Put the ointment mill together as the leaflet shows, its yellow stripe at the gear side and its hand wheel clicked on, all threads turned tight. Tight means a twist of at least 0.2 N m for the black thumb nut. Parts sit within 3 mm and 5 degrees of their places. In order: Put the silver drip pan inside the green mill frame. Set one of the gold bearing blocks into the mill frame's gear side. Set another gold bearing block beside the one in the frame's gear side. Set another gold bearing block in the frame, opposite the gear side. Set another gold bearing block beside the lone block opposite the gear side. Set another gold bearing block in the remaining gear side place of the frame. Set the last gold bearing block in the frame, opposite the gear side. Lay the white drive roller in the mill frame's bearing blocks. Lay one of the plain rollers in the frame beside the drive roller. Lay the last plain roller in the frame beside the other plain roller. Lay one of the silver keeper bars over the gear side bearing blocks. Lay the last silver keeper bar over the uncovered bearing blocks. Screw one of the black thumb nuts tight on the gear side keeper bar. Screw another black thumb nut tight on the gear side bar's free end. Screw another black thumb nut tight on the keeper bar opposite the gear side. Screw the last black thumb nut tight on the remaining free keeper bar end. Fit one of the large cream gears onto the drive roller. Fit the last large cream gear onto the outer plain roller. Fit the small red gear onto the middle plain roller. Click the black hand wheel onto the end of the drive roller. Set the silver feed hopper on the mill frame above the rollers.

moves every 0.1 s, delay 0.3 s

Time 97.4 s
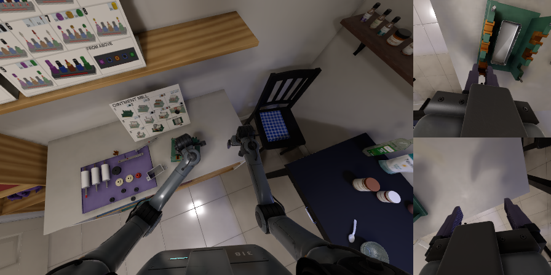C569 R549710314500600500600500506094e562651225 L476706300500600500493500600018e446649224

hold
L500499501
hold
L500499501
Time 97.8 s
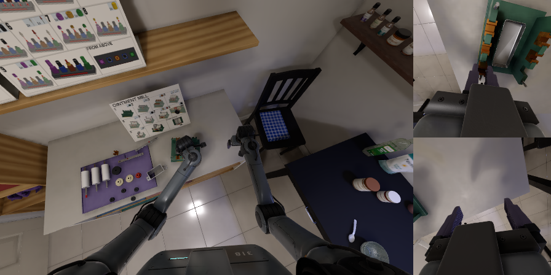C569 R549710314500600500600500506094e562651225 L476709299500600500493500600018e449649222

L500499502
hold
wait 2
L500502500
L501505500
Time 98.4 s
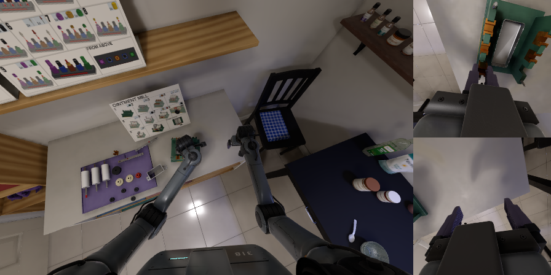C569 R549710314500600500600500506094e562651225 L476708300500600500493500600018e449649223

L501507500
L501507499
hold
hold
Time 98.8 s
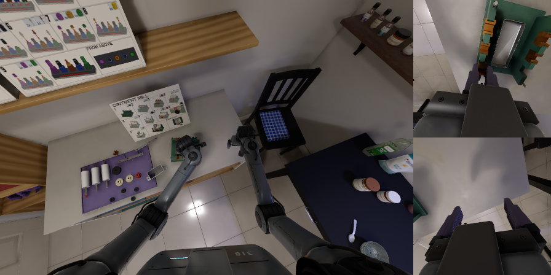C569 R549710314500600500600500506094e562651225 L476710300500600500493500600018e451649223

hold
L499502499
L499500499
L499500498
L498500498
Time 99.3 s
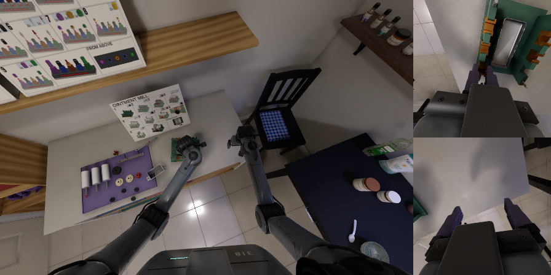C569 R549710314500600500600500506094e562651225 L477710300500600500493500600018e452649222

L499502499
L499504499
hold
hold
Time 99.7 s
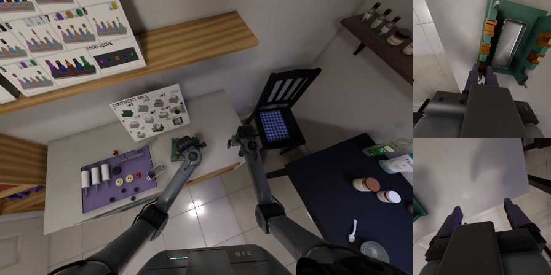C569 R549710314500600500600500506094e562651225 L476710300500600500493500600018e451649222

hold
L499506500
L499511500
L499512501
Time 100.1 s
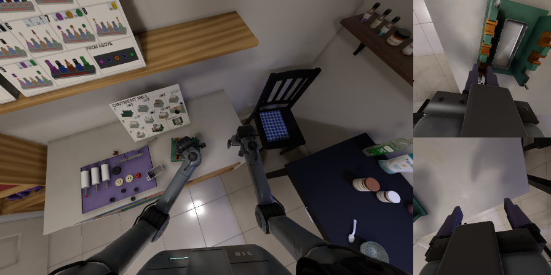C569 R549710314500600500600500506094e562651225 L476711300500600501493499600018e452649221

L500511501500500500513
L500507501
hold
hold
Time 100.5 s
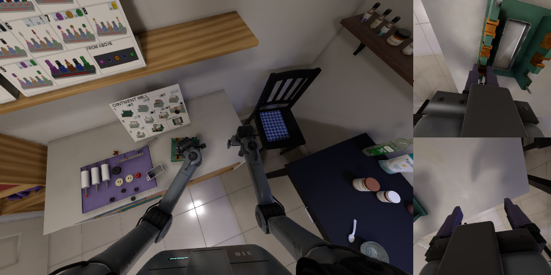C569 R549710314500600500600500506094e562651225 L476715300500600500493500600018e456649220

L500500500
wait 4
L500501499
L500501498
hold
L500500500
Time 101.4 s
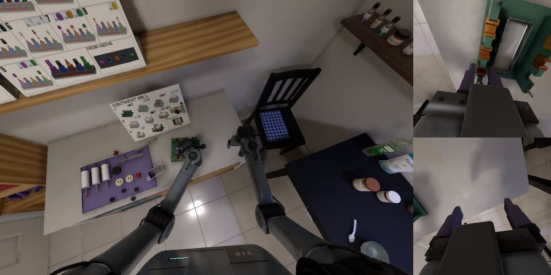C569 R549710314500600500600500506094e562651225 L476717300500600500493500600031e457649220

hold
L500498500
L500492500
L500484501
L500472501
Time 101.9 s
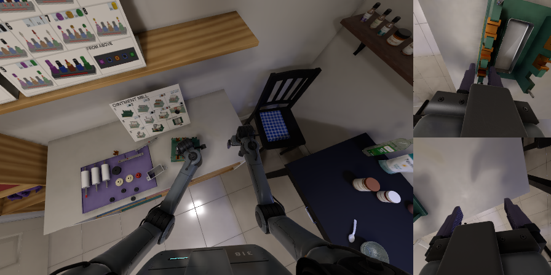C569 R549710314500600500600500506094e562651225 L476717299500600500493500600031e458649219

L500464501
L499469500
L500479499
L501489499
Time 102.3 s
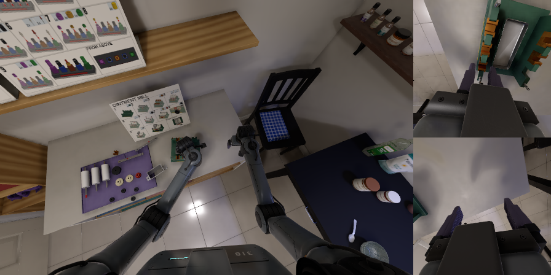C569 R549710314500600500600500506094e562651225 L476710300500600501493499600031e451649222

hold
hold
L500500500
B501501500
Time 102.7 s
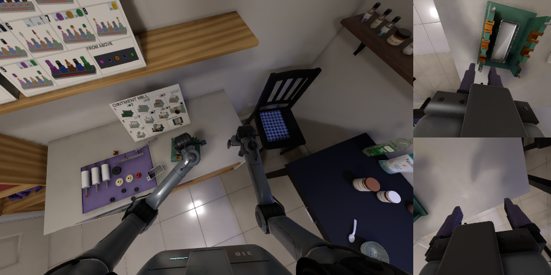C569 R549710314500600500600500506094e562651225 L476700299500600501493499600031e440648227

B507506498
B519514495
B532522492
B540528490
B542529490
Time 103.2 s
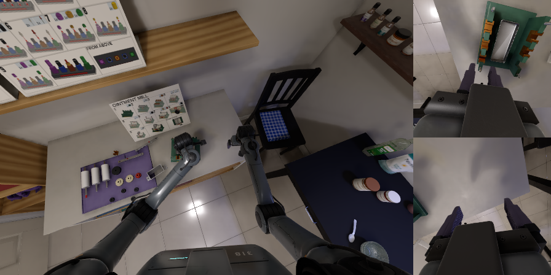C569 R549710314500600500600500506094e561651225 L476700300500600500493500600031e439648228

B537526491
B527519493
B514510496
hold
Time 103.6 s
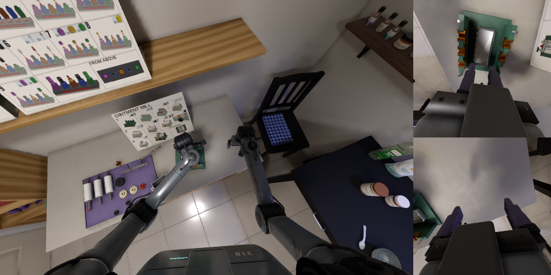C569 R546708319500600500600500506094e560649229 L473698304500600500493500600031e438646231

hold
hold
hold
hold
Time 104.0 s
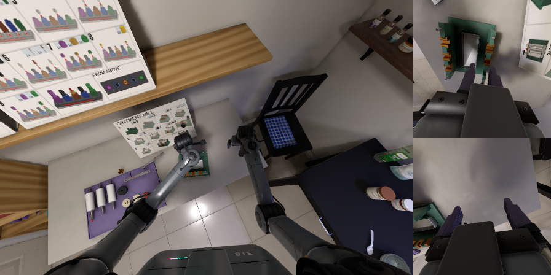C568 R544711317500600500600500506094e558652227 L471700302500600500493500600031e436649229

hold
L499500500500501500497
L492501499500503500500
L482503497500507500500
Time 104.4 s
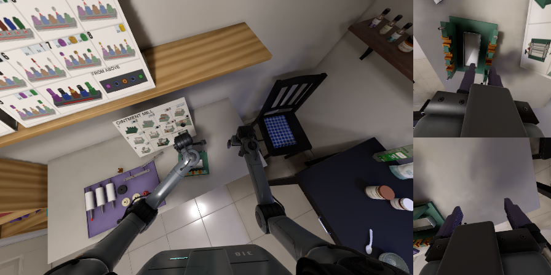C568 R544711317500600500600500506094e558652227 L471701302500600500493500600031e436649229

L466506494500513500500
L452508492500518500500
L444509492500521500500
L442510491500522500500
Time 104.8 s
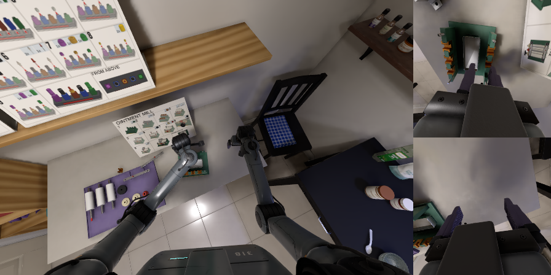C568 R544711317500600500600500506094e557652227 L468701301500600500498500600028e434650227

L441510491500523501500
L441510491500523501500
L441509492500523500500
L442509491500523500500
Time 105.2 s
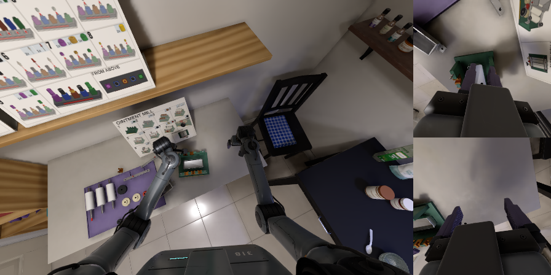C568 R544711317500600500600500506094e557652227 L444705297501600500528500596028e430652215

L442510491500522501500
L441510491500522501500
L441509491500523500500
L441509492500523500500
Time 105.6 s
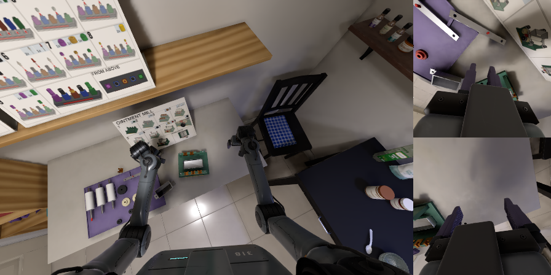C568 R544711317500600500600500506094e557652227 L418709293501600500560500580028e432653208

L441509492501523501500
L441509491501522501500
L442509491500522501500
L442509492500522501500
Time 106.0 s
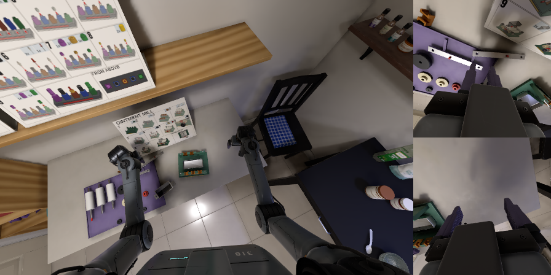C568 R544711317500600500600500506094e557652227 L392713289501600499583500555028e433653211

L449509493500520500500
L458509494500516500500
L474511496500510501500
L489513498500504501500
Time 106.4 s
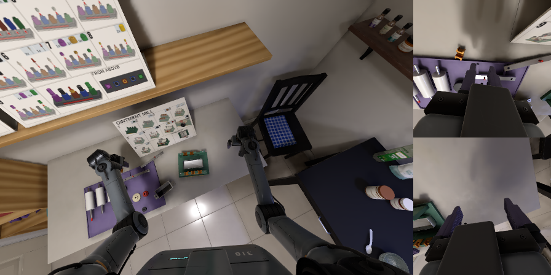C568 R544711317500600500600500506094e557652227 L367718285500600500597500524028e426651218

L498509499
hold
hold
L500500500500500500500
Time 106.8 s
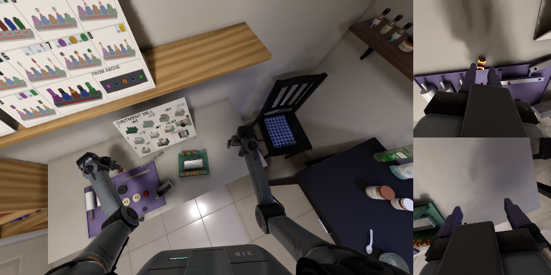C568 R544711317500600500600500506094e558652227 L354723283500600500600500507028e418649222

L500502500
L500508500
L499514500
L500517500
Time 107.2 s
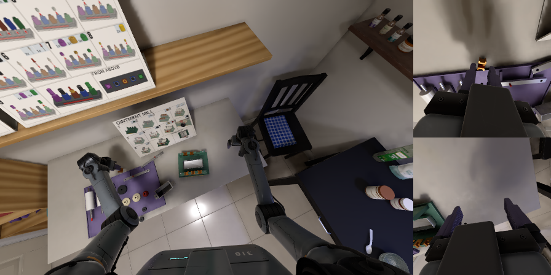C568 R544711317500600500600500506094e558652227 L354723283500600500600500507028e418649222

L500517500
L500515500
L500512500
L500507500
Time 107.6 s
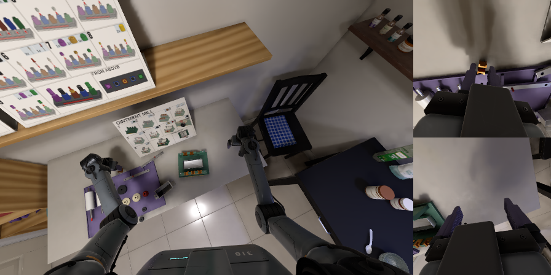C568 R544711317500600500600500506094e557652227 L354729283500600500600500507028e417648224

hold
hold
L500500500500501500472
hold
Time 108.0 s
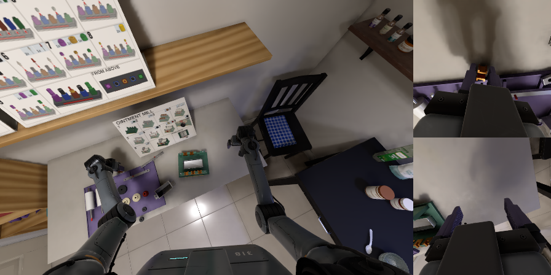C568 R544711317500600500600500506094e557652227 L354734283500600500600500508028e416647225

hold
hold
hold
hold
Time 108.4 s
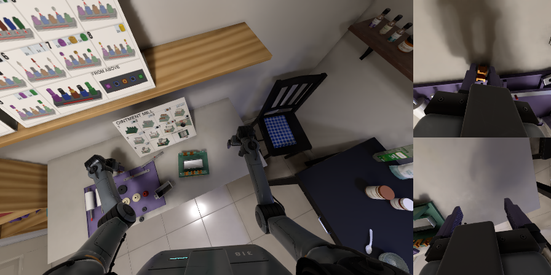C568 R544711317500600500600500506094e557652227 L354734283500600500600500507028e416647225

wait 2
L500491500
L502482501
L510477502500503500500
L521475504500507500500
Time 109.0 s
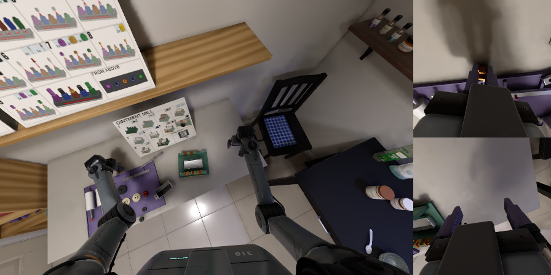C568 R544711317500600500600500506094e557652227 L354734283500600500600500507019e416647225

L537479507500512500500
L550483510500517500500
L557485511500519499500
L558484511500519499500
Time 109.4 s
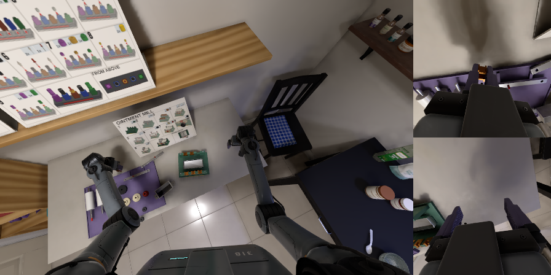C568 R544711317500600500600500506094e558652227 L359724284500600500600500502019e420650221

L557484511500520500500
L557485511500520500500
L557485511500519499500
L558484511500519499500
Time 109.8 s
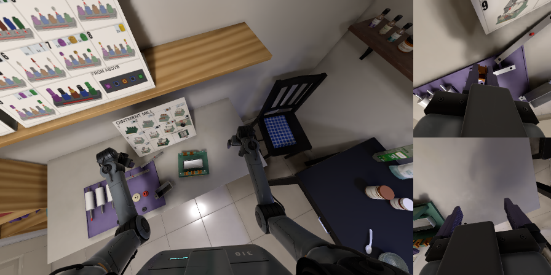C568 R544711317500600500600500506094e557652227 L382717289500600500597500475019e431652213

L558484512500520500500
L557485511499520500500
L557486511499519499500
L558488512500519499500
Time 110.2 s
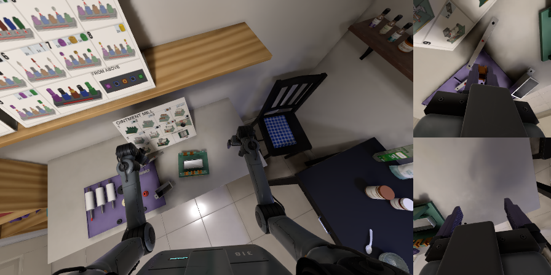C568 R544711317500600500600500506094e558652227 L408710294500600500585500447019e436653207

L558492512500520500500
L559496512500520500500
L559499512500520499500
L560500511500520499500
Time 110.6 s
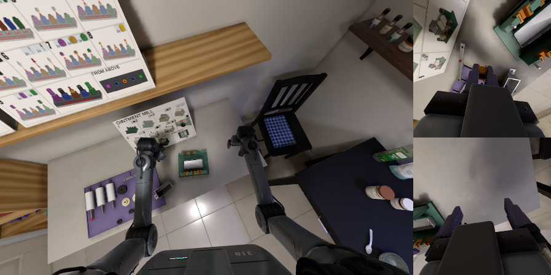C568 R544711317500600500600500506094e558652227 L433704299500600500566500424019e438653209

L560500511500520499500
L558501511500519500500
L550502510500517500500
L539504508500514499500
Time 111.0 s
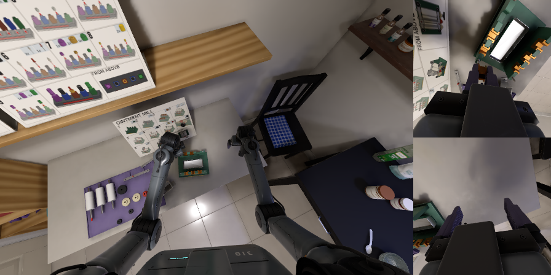C568 R544711317500600500600500506094e558652227 L460703304500600500539500408019e442652216

L523512505500508499500
L510519502501503499500
L502517500
L500511499500500500500
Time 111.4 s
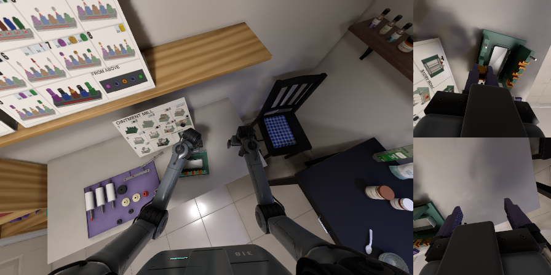C568 R544711317500600500600500506094e557652227 L481704308499600500514500401019e447650225

hold
hold
hold
hold
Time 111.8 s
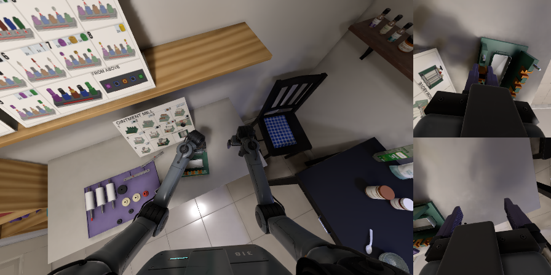C568 R544711317500600500600500506094e558652227 L484711309500600500511500401019e447649227

L500503500
L501506501
L501507501
L500506500
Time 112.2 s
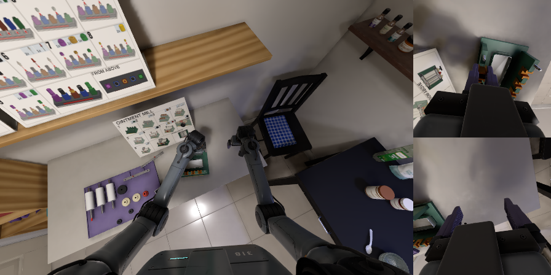C568 R544711317500600500600500506094e557652227 L484711309500600500511500401019e447649227

L500505499
hold
hold
L500503499
L500501498
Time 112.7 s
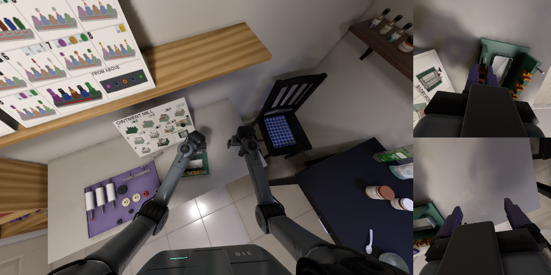C568 R543711317500600500600500506094e558652227 L485713309500600500511500401019e447649228

L500502498
L500504498
L500503499
hold
hold
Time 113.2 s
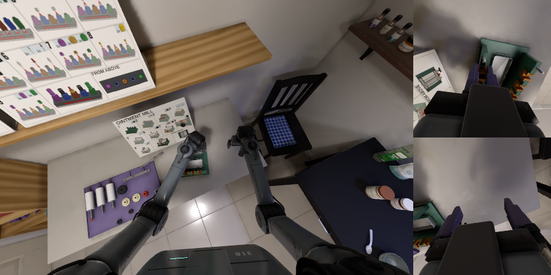C568 R544711317500600500600500506094e557652227 L485713309500600500511500401019e447649227

L500506500
L500511500
L500512500
L500511500500500500513
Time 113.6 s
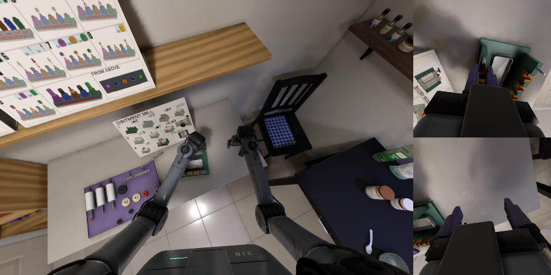C568 R544711317500600500600500506094e557652227 L484714308500600500511500401019e446649227

L500507500e502500500
Le502500499
hold
hold
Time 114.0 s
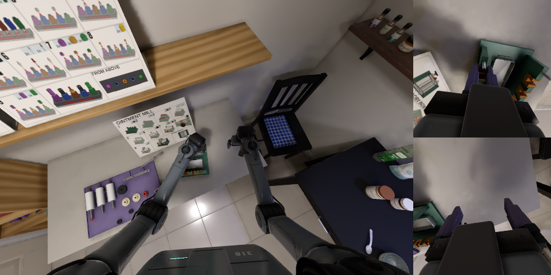C568 R544711317500600500600500506094e557652227 L485719309500600500511500401019e446649229

hold
hold
hold
L500491501
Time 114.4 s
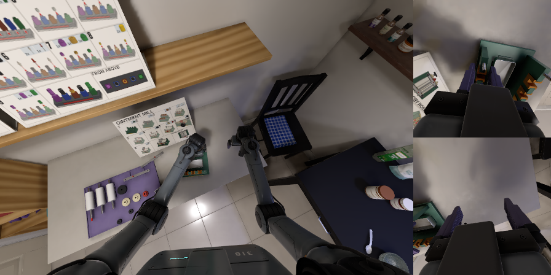C568 R544711317500600500600500506094e557652227 L485720308500600500511500401032e446649228

L499482500
L498473499
L494469497500498501521
L481477492500494501500
L467489486499489500500
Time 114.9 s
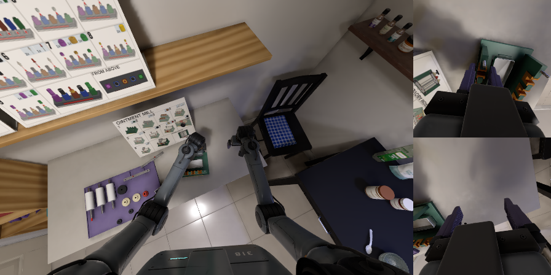C568 R544711317500600500600500506094e557652227 L484716309500600500511500401032e446649227

L455497479499486500500
L448499476500483500500
L445499476500482500500
L445499476500482500500
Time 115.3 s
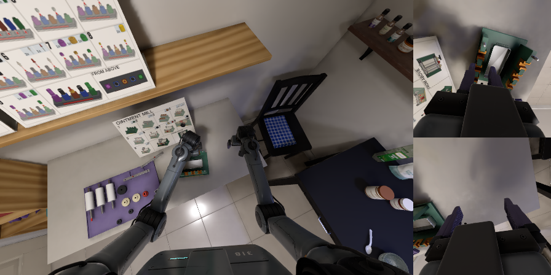C568 R544711317500600500600500506094e557652227 L476706305500600500520500402032e444651221

L446500476500482500500
L446501476499482501500
L445501476499482501500
L445502476500482500500
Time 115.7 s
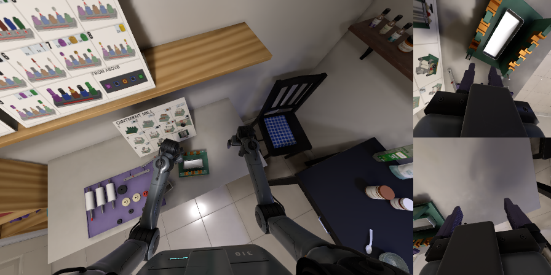C568 R544711317500600500600500506094e557652227 L453705295500600500545500411040e439653205

L446503476500483500500
L446504476500483501500
L445504477500482501500
L445505477500482500500
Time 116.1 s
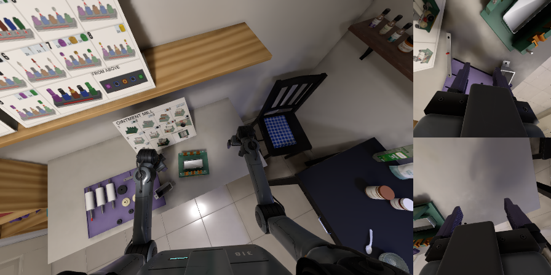C568 R544711317500600500600500506094e557652227 L429706284500600500568500427053e440653194

L446505477500482500500
L446504477500482501500
L446504476500483501500
L446504477500483500500
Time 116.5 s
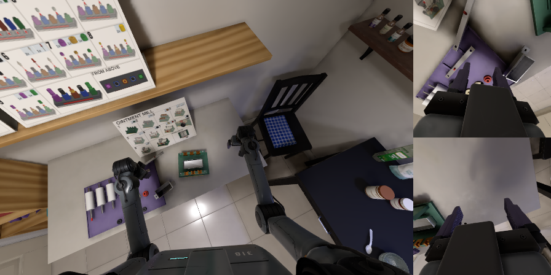C568 R544711317500600500600500506094e557652227 L405708273500600500585500447053e444652192

L446504477500482500500
L445504477499482501500
L445505477499482501500
L444504477500482501500
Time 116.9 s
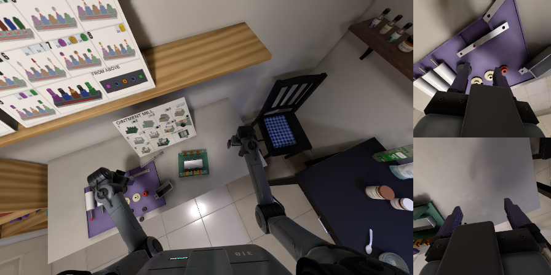C568 R544711317500600500600500506094e557652227 L381710262501600500596499472053e444653197

L445504477500483501500
L445504476500483500500
L445504476500482500500
L446503477500482501500
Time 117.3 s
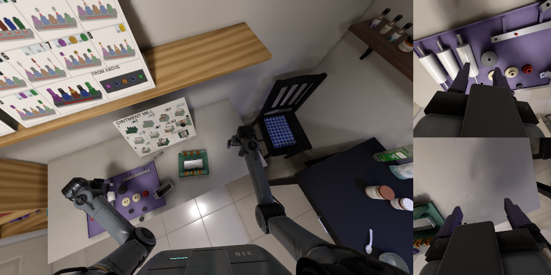C568 R544711317500600500600500506094e557652227 L357712252500600500600500499053e434653205

L452503479500484501500
L461505483500487501500
L476508489499492500500
L489510495499497500500
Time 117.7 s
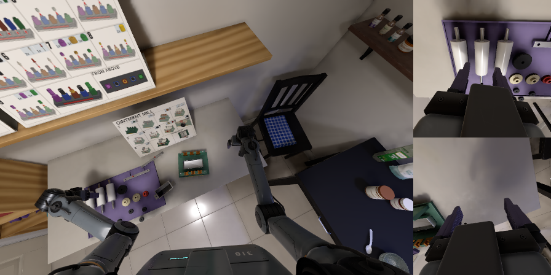C568 R544711317500600500600500506094e557652227 L333714241501600500596499526053e417651210

L497507499500499501500
L500502500
hold
L500500500
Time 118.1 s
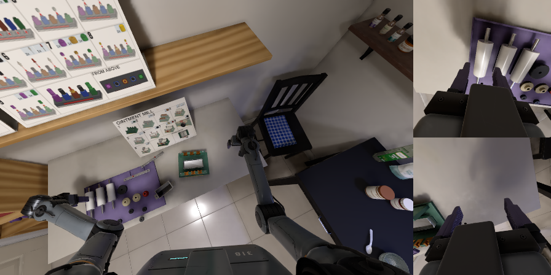C568 R543711317500600500600500506094e558652227 L321717236501600500592499539053e407647212

L500502500
L501508500
L501514500e498499506
L501517500
